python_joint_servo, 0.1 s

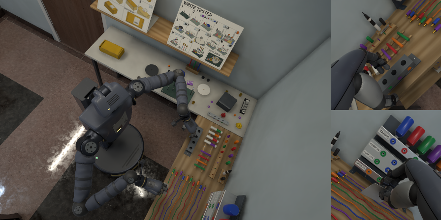R joints 50 56 -50 132 20 -62 58, 552 -163 1001, 55 15 -82, 79 20 57, 0, tips 15 42 124, 24 52 125, 5 54 125, -10 43 56, -22 42 51. L joints 68 63 -59 125 61 -80 48, 498 232 963, 0 0 -100, -99 17 0, 52, tips 15 -14 124, 24 -80 126, 6 -80 125, -10 -40 66, -21 -39 60. Torso joints 627. Base. Camera 481 -326 2324, -13 41 -90, 84 53 12
right.servo_j([0.879, 0.986, -0.878, 2.309, 0.344, -1.085, 1.021])
right.gripper.move(0.000)
right.move_thumb(0.015, 0.042, 0.124)
right.move_index(0.024, 0.052, 0.125)
right.move_middle(0.005, 0.054, 0.125)
right.move_ring(-0.010, 0.043, 0.056)
right.move_little(-0.022, 0.042, 0.051)
left.servo_j([1.195, 1.102, -1.025, 2.182, 1.071, -1.401, 0.836])
left.gripper.move(0.052)
left.move_thumb(0.015, -0.014, 0.124)
left.move_index(0.024, -0.080, 0.126)
left.move_middle(0.006, -0.080, 0.125)
left.move_ring(-0.010, -0.040, 0.066)
left.move_little(-0.021, -0.039, 0.060)
torso.move(0.627)
base.move(0.000, 0.000, 0.000)

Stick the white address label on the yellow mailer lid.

right.servo_j([0.877, 0.994, -0.874, 2.327, 0.341, -1.094, 1.027])
right.move_thumb(0.016, 0.051, 0.120)
right.move_index(0.022, 0.046, 0.122)
right.move_middle(0.006, 0.048, 0.122)
right.move_little(-0.021, 0.042, 0.051)
left.servo_j([1.196, 1.112, -1.021, 2.201, 1.073, -1.403, 0.845])
left.gripper.move(0.051)
left.move_thumb(0.015, -0.013, 0.124)
base.move(-0.017, 0.000, -0.003)
